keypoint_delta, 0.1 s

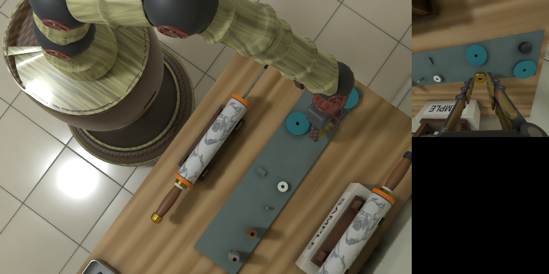R 284 1272 136, 11 96 -25, 69 10 72, 32. Base. Camera 1352, -1 100 9, 100 1 0

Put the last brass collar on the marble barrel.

R509499520485499501466506496 B500500500
